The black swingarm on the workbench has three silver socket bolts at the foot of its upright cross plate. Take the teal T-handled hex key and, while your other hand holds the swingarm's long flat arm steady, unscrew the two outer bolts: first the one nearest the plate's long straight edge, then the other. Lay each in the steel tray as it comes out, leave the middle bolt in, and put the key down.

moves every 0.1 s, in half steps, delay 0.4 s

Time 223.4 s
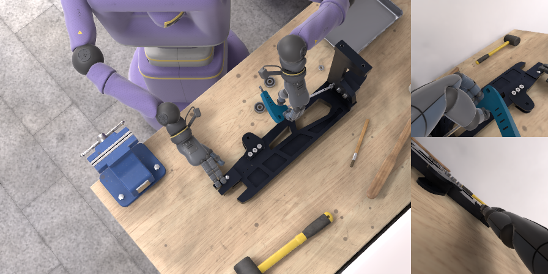C570 R476921374523591466549459423026t551588563i526630585m507630585e394882449 L533882401472596505445479581011t517475605i526448606m507448606e575862477

Ri497487512m497488512 L494528505507504483500
Ri497487512m497488512 L494516507e495494494
Ri497487512m497488512 Le500496500
Ri497487512m497488512
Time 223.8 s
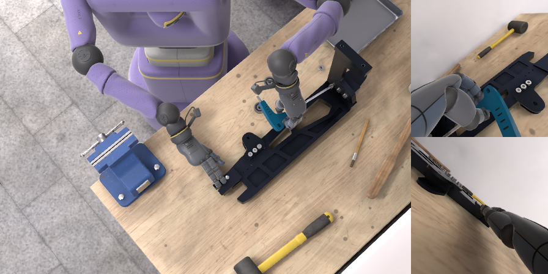C570 R476921374523591466549459423026t551588563i526630585m507630585e394882449 L532889399483598512440480577011t517475605i526448606m507448606e571863471

Ri497487512m497488512
Ri497487512m497488512 L502498504499502498500
Ri497487512m497488512 L498506505490502489500
Ri497487512m497488512 L497514508481500478500
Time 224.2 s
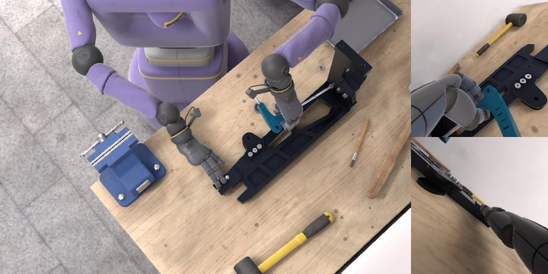C570 R477921374523591466549459423026t551588563i526630585m507630585e394882449 L532891399486598514440481578011t517475605i526448606m507448606e571862470

Ri497487512m497488512 L499514507464494466500
Ri497487512m497488512 L503510505449490458500
Ri497487512m497488512 L504506505440490453500
Ri497487512m497488512 L504506503435490451500
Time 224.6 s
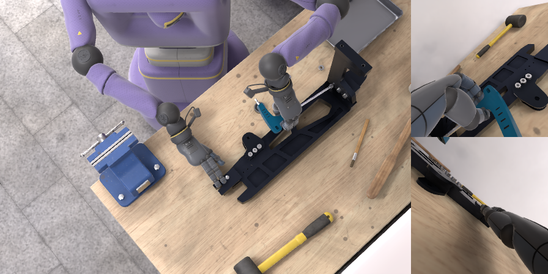C570 R476921374523591466549459423026t551588563i526630585m507630585e394882449 L531893400497600503439495579011t517475605i526448606m507448606e571863471

Ri497487512m497488512 L502508504437490452500e490522485
Ri497487512m497488512 L500508504444492456500
Ri497487512m497488512 L498504505456494463500
Ri497487512m497488512 L498504505470496474500
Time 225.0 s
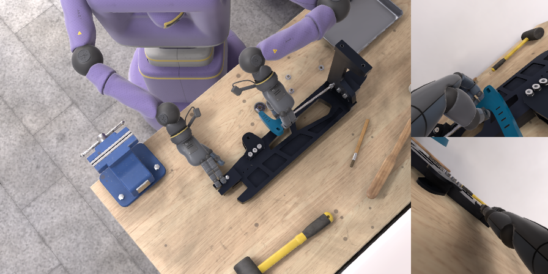C570 R476921374523591466549459423026t551588563i526630585m507630585e394882449 L533895398531587462441549564011t518475605i526448606m507448606e572867471

Ri497487512m497488512 L492500497489498490500
Ri497487512m497488512 L484498490505500502500
Ri497487512m497488512 L478494491521504517500
Ri497487512m497488512 L479488499536510529500
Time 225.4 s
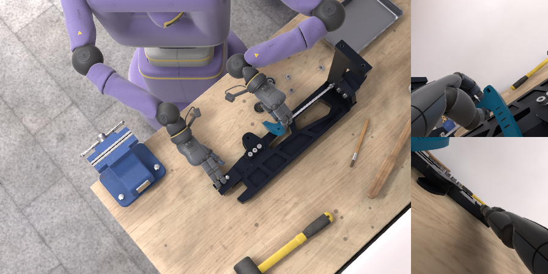C570 R477921374523591466549459423026t551588563i526630585m507630585e394882449 L533896398549565442453576545011t518475605i526448606m507448606e568871467

Ri497487512m497488512 L485484505549516539500e519470522
Ri497487512m497488512 L487482510557520546500e522470527
Ri497487512m497488512 L490478511562520552500e519472526
Ri497488512m497488512 L492476511563520554500
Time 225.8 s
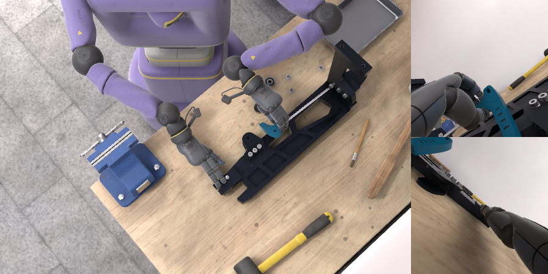C570 R477921374523591466549459423026t551588563i526630585m507630585e394882449 L529895397537581454446558560011t517475605i526448606m507448606e567870466

Ri497488512m497488512 L494474510558520552500
Ri497488512m497488512 L502478508544516541500
Ri497487512m497488512 L510478506525508530500
Ri497487512m497487512 L519474502507498523500
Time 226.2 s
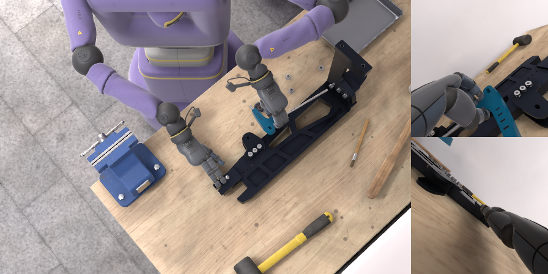C570 R476921374523591466549459423026t551588563i526630584m507630584e394882449 L526891400498600494445504583011t517475605i526448606m507448606e571864471

Ri497487513m497487512 L526468499494492520500
Ri497487512m497488512 L529468500489490519500
Ri497487513m497487512 L522472500490490516500
Ri497487513m497487512 L513484500
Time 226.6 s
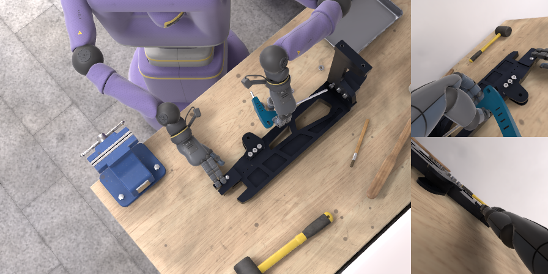C570 R477921374523591466549459423026t551588563i526630584m507630584e394882449 L528886401476597509450480584011t517475605i526448606m507448606e573863473

Ri497487513m497487512 L505494502
Ri497487513m497487512 L502496504
Ri497487513m497487512 L501496506
Ri497487513m497487513 L501492506
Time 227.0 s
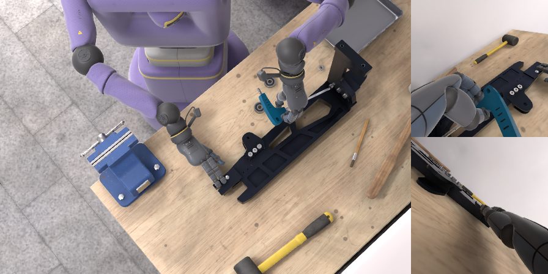C570 R477921374523591466549459423026t551588563i526630584m507630584e394882449 L532882401467594502447479582011t517475605i526448606m507448606e576863478

Ri497487513m497487513 L501490506
Ri497487513m497487513 L501488506
Ri497487513m497487513
Ri497487513m497487513 L498498501503498496500
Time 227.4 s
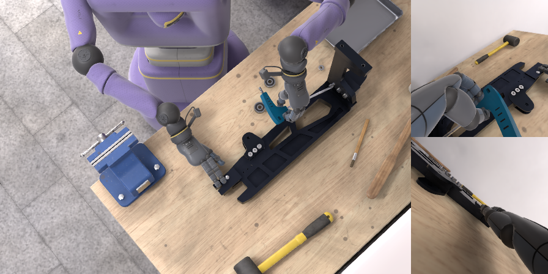C570 R477921374523591466549459423026t551588563i526630584m507630584e394882449 L533881402467594502447480582011t517475605i526448606m507448606e576863479

Ri497487513m497487512 L496506495506496493500
Ri497487513m497487512 L495518489510494489500
Ri497487512m497487512 L496530486513494485500
Ri497487512m497487512 L498534487514494482500
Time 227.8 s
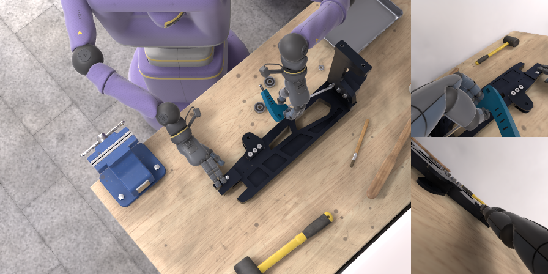C570 R477921374523591466549459423026t551588563i526630585m507630585e394882449 L533880402468595503447480582011t517475605i526448606m507448606e576863479

Ri497487512m497488512 L500532491512494483500e480496472
Ri497487512m497488512 L496530500508500485500e487498482
Ri497487512m497488512 L494524505507504486500e493502490
Ri497487513m497488512 L496514506
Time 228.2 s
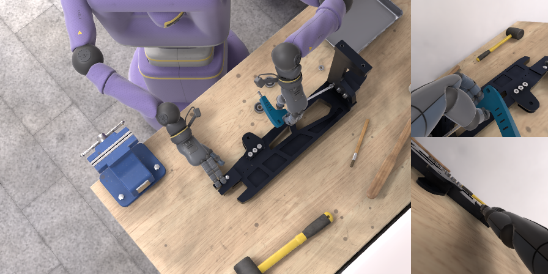C570 R477921374523591466549459423026t551588563i526630585m507630585e394882449 L533886400477597509442479578011t517475605i526448606m507448606e573863473

Ri497487513m497488512
Ri497487513m497488512 L502500504499500498500
Ri497487513m497487512
Ri497487513m497487512
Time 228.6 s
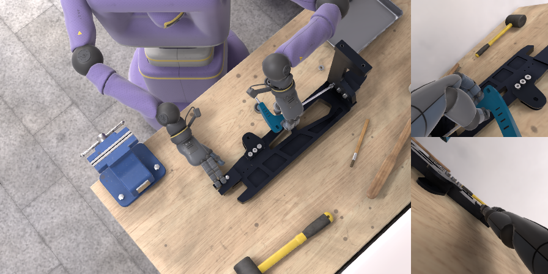C570 R477921374523591466549459423026t551588563i526630584m507630584e394882449 L532891399486598514441480578011t517475605i526448606m507448606e571862470

Ri497487513m497487512 L502500504498500496500
Ri497487513m497487512 L499508507490500487500
Ri497487513m497487512 L497514508475498476500
Ri497487513m497487512 L501514506459494464500
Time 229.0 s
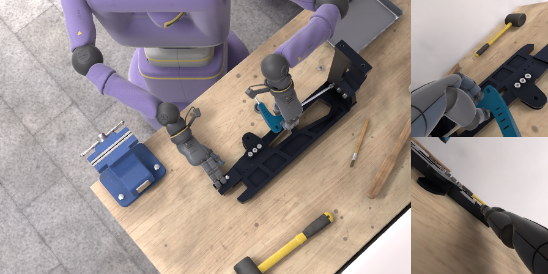C570 R476921374523591466549459423026t551588563i526630585m507630585e394882449 L532891399487598513441481578011t517475605i526448606m507448606e571863470

Ri497487513m497487512 L504508505444490456500
Ri497487513m497487512 L504506505437488452500
Ri497487513m497487512 L503508505437490450500
Ri497487513m497487512 L502508504439490451500t502464481i500525484e486522480
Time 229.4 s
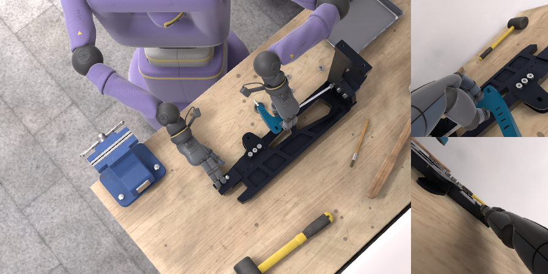C570 R476921374523591466549459423026t551588563i526630585m507630585e394882449 L531894399502600496438505578011t518475605i526448606m507448606e572864472

Ri497487512m497487512 L502506504446492457500
Ri497487512m497487512 L500504504460494468500
Ri497487512m497488512 L497504504474498479500
Ri497487512m497488512 L489500496494498492500
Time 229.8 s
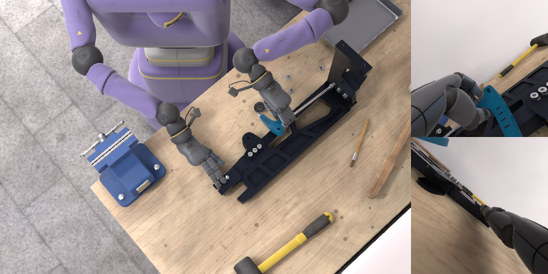C570 R476921374523591466549459423026t551588563i526630585m507630585e394882449 L533895398540577451446563556011t518475605i526449606m507449606e570869470

Ri497487513m497488512 L482496491512500506500
Ri497487513m497488512 L479492492527506520500
Ri497487513m497488512 L480488501540512532500
Ri497487513m497487512 L486484507551516542500
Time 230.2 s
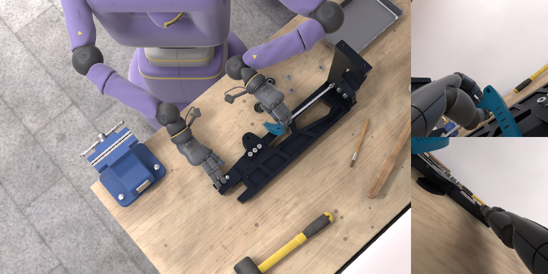C570 R477921374523591466549459423026t551588563i526630585m507630585e394882449 L532896398550566443453575546011t517475605i526449606m507449606e567872466

Ri497487513m497487512 L487480510559520549500e523466529
Ri497487513m497487512 L490476511562522552500
Ri497487513m497487512 L492476511563522554500
Ri497487513m497487512 L497478508554518549500
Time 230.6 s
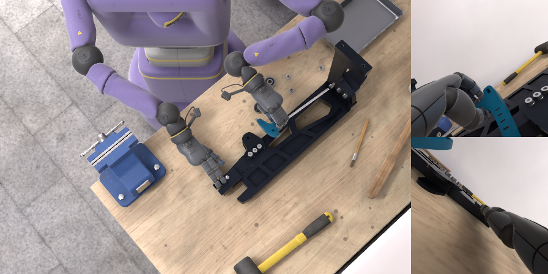C570 R476921374523591466549459423026t551588563i526630584m507630584e394882449 L528895398530587461444549566011t517475605i526449606m507449606e569868468

Ri497487513m497487512 L503478507538512537500
Ri497487513m497487512 L512476506519504526500
Ri497487513m497487512 L522470500502496523500
Ri497487513m497487512 L529466500492492520500
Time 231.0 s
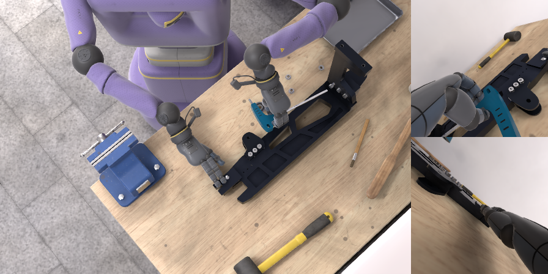C570 R477921374523591466549459423026t551588563i526630585m507630585e394882449 L526890401491600502447494584011t517475605i526449606m507449606e572863472

Ri497487513m497487512 L529468500488490517500
Ri497487513m497488512 L520476499493492512500
Ri497487513m497488512 L509488500496496506500
Ri497487513m497487512 L504496503
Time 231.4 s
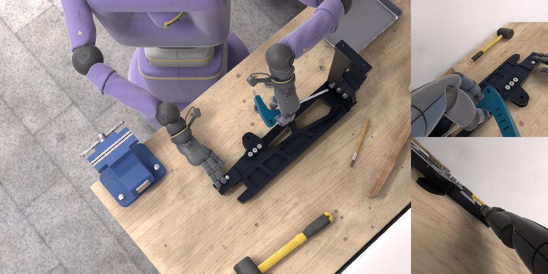C570 R477921374523591466549459423026t551588563i526630585m507630585e394882449 L530884401473596507449480584011t517475605i526449606m507449606e574863476

Ri497487513m497487512 L502498504
Ri497487513m497487512 L501494506
Ri497487512m497487512 L501492506
Ri497487512m497487512 L501490506
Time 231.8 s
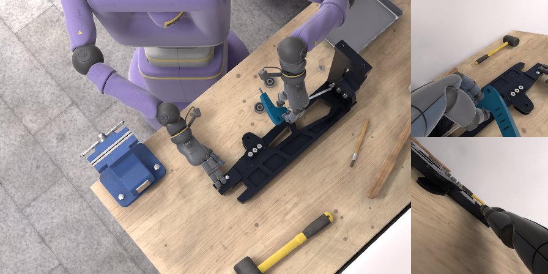C570 R477921374523591466549459423026t551588563i526630585m507630585e394882449 L533881401467594502447480582011t517475605i526449606m507449606e576863479

Ri497487512m497488512 L501488506
Ri497487512m497488512 L499492503502500499500
Ri497487512m497488512 L497500499503498496500
Ri497487513m497488512 L496512495507496492500
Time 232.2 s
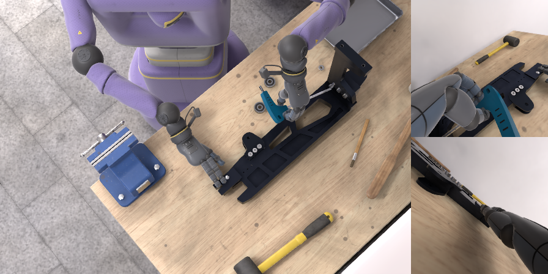C570 R477921374523591466549459423026t551588563i526630585m507630585e394882449 L533880402467594502447480583011t516475605i526449606m507449606e576863479

Ri497487513m497488512 L495522489511494486500
Ri497487513m497488512 L498530486514492482500
Ri497487513m497487513 L500534487514492482500
Ri497487513m497487513 L499534494512496483500
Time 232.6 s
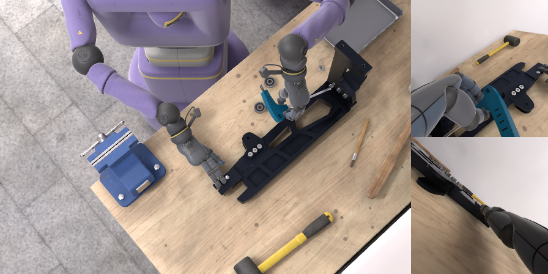C570 R477921374523591466549459423026t551588563i526630585m507630585e394882449 L533881402469595504446479582011t516475605i526449606m507449606e575863478

Ri497487513m497487513 L495532503510502484500
Ri497487513m497487513 L496522506505504487500
Ri497487513m497487512 L501510506e496494495
Ri497487513m497487512
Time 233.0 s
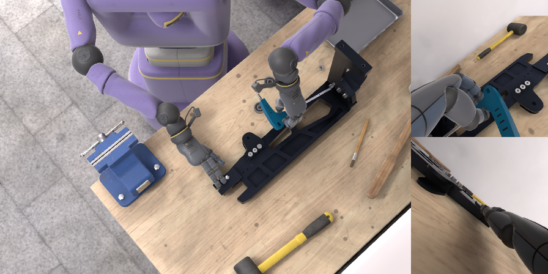C570 R476921374523591466549459423026t551588563i526630584m507630584e394882449 L532888399480597511441479578011t517475605i526449606m507449606e571863471

Ri497487513m497487512
Ri497487512m497487512
Ri497487512m497487512 L504500503
Ri497487512m497487512 L500500500
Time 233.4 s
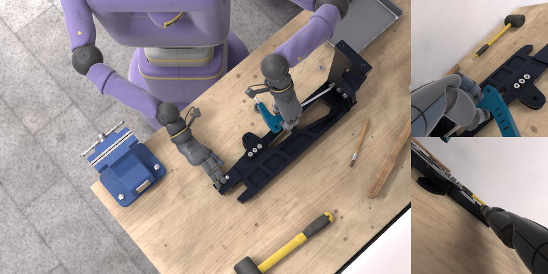C570 R476921374523591466549459423026t551588563i526630585m507630585e394881449 L531891399486598513441481579011t517475605i526449606m507449606e571862470

Ri497487512m497488512 L495500498502500499500
Ri497487512m497488512 L485498496500502500500
Ri497487512m497488512 L478494500499506503500
Ri497487512m497488512 L472490507498512505500
Ri497487512m497488512 L472488511496516506500
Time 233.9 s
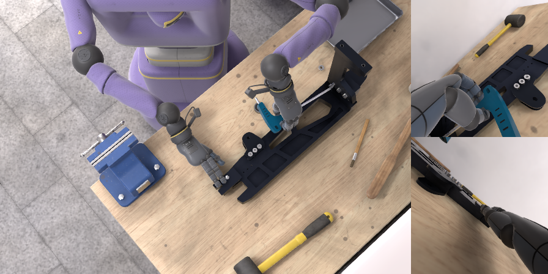C570 R477921374523591466549459423026t551588563i526629585m507629585e394881449 L531891399486598514441481578011t517475605i526449606m507449606e570863470

Ri497487512m497488512 L478490510496514506500t504464482i500525485
Ri497487512m497488512 L486492507498508505500
Ri497487512m497488512
Ri497487512m497488512
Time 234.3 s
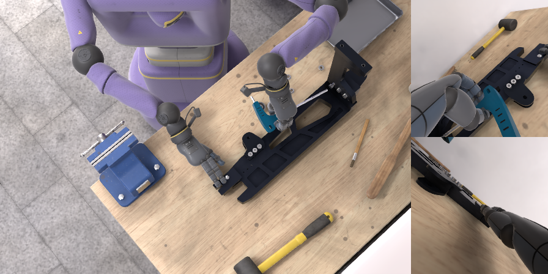C570 R477921374523591466549459423026t551588563i526630585m507630585e394881449 L525890400484598513449480584011t516475605i526449606m507449606e570863470

Ri497487512m497488512
Ri497487512m497488512 L498498501
Ri497488512m497488512 L507490501497498504500
Ri497488512m497488512 L526474503493492512500
Ri497488513m497488512 L537464504489488519500
Ri497487513m497488513 L537464504488488521500
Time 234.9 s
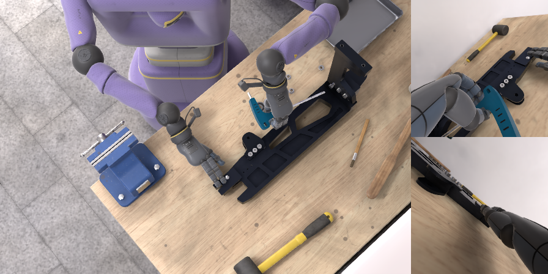C570 R477921374523591466549459423026t551588563i526630585m507630585e394881449 L524889401482598513451480585011t517475605i526449606m507449606e570863470

Ri497487513m497488513 L526474503492492515500
Ri497487513m497487513 L512486503496496506500
Ri497486514m497486513 L504494503
Ri497485514m497486513 L502496504
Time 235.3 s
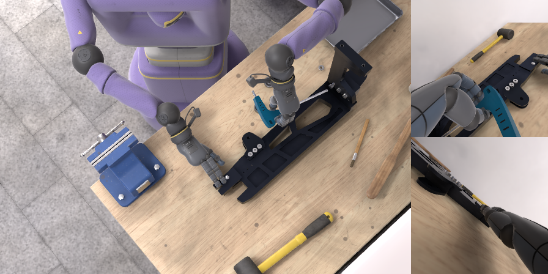C570 R476921374523591466549459423026t551588563i526630584m507630584e394882449 L531883401470595505448480583011t517475605i526449606m507449606e575863476

Ri497486513m497486513 L502494504
Ri497487512m497487512 L500490504
Ri497488511m497488511 L501488506
Ri497488511m497488511 L501488506
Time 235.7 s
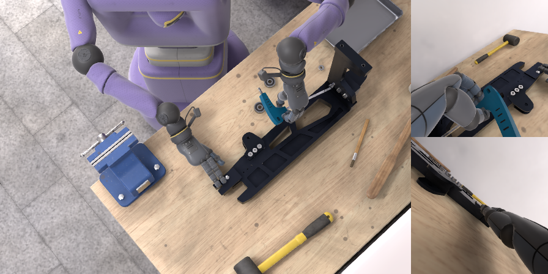C570 R477921374523591465549459423026t551588563i526630585m507630585e394882449 L532882401468595503447479582011t517475605i526449606m507449606e576863478

Ri497488511m497488511 L499494503
Ri497488512m497488512 L497500499503498496500
Ri497487512m497488512 L496512495507496492500
Ri497487513m497488512 L495522489511494486500
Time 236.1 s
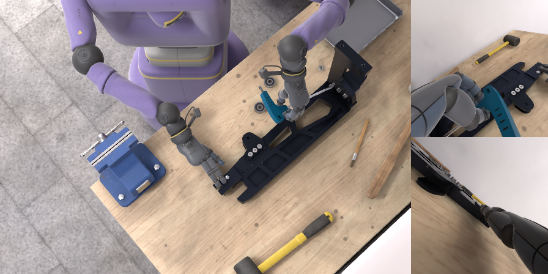C570 R477921374523591466549459423026t551588563i526630585m507630585e394882449 L533880402468595503447480582011t517475605i526449606m507449606e576863479

Ri497487513m497488512 L498532486514492482500t505464481
Ri497487513m497488512 L500534487514492482500
Ri497487513m497487513 L499534494512496483500
Ri497487513m497487513 L495530503508502485500
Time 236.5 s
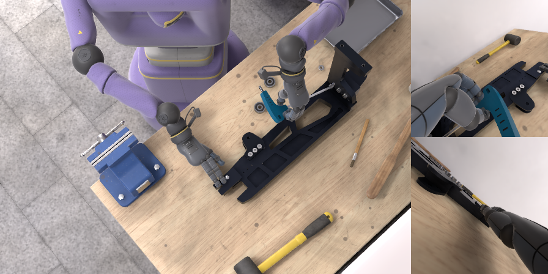C570 R476921374523591466549459423026t551588563i526630584m507630584e394882449 L533882401472596506444479580011t517475605i526449606m507449606e574863476

Ri497487513m497487513 L494522507506504488500
Ri497486513m497487513 L499512507503502492500
Ri497486513m497487513 L503504505
Ri497486513m497487513
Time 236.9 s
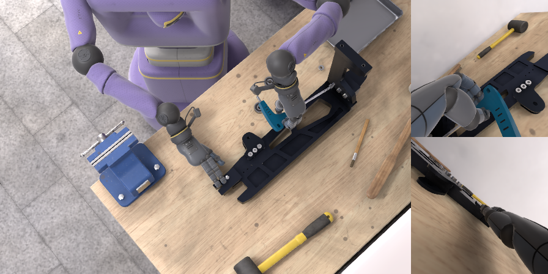C570 R476921374523591466549459423027t551588563i526630584m507630584e394882449 L532890399484598513440480578011t517475605i526449606m507449606e571863470

Ri497486513m497487513
Ri497486513m497487513 L504500503
Ri497486513m497487513 L500500500e496492495
Ri497486513m497487513 L495498498500500500500
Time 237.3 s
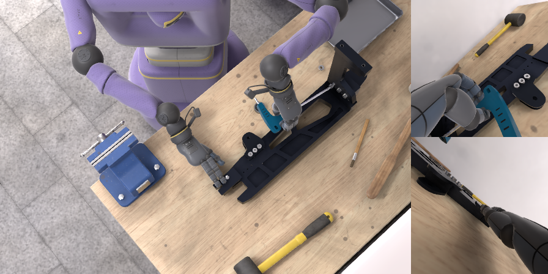C570 R476921374523591466549459423026t551588563i526630584m507630584e394881449 L531891399487598514441481578011t517475605i526449606m507449606e570864470

Ri497486513m497487513 L487496495499502503500
Ri497486513m497487513 L478494500499506503500
Ri497486513m497487513 L472490507498512505500
Ri497486513m497487513 L472488511496516506500
Ri497486513m497487513 L478490510496512506500
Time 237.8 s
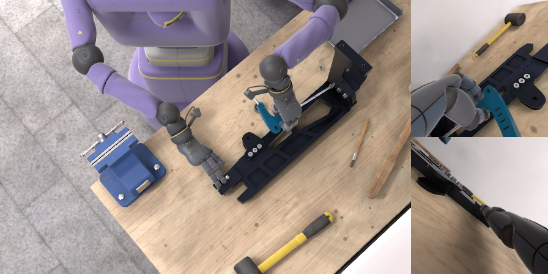C570 R477921374523591466549459423026t551588563i526630584m507630584e394881449 L530891399486598514441481578011t517475605i526449606m507449606e570863469

Ri497486513m497487513 L486492507498508505500
Ri497486513m497487513 L491496504
Ri497486513m497487513
Ri497486514m497487513
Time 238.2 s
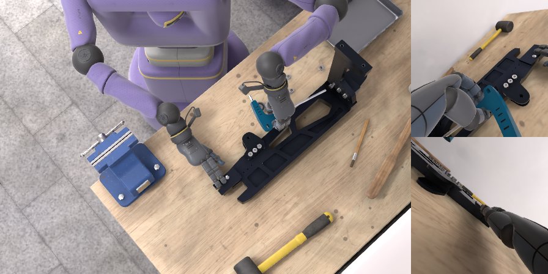C570 R477921374523591466549459423026t551588563i526630584m507630584e394881449 L525890400484598513449480584011t517475605i526449606m507449606e570863469

Ri497486514m497486513
Ri497486514m497486513 L509490500497498504500
Ri497486513m497487513 L528474502491492513500
Ri497486513m497487513 L537464504487488519500
Ri497486513m497487513 L537464504488490521500
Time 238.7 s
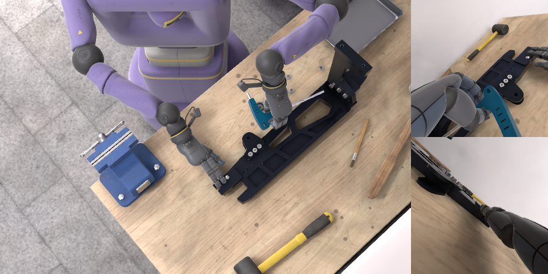C570 R477921374523591466549459423026t551588563i526630585m507630585e394881449 L524889401483598513451480585011t517475605i526449606m507449606e570863470

Ri497486513m497487513 L528474502492492515500
Ri497486513m497486513 L514486502
Ri497486513m497486513 L504494503
Ri497486513m497487513 L502496504
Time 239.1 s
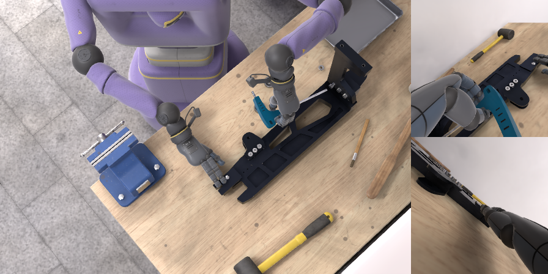C570 R477921374523591466549459423026t551588563i526630585m507630585e394881449 L530884401470595505448480583011t517475605i526449606m507449606e575863476

Ri497486513m497487512 L501494506
Ri497487513m497487512 L499488507
Ri497487513m497487512 L502486508
Ri497487513m497487512 L501488506
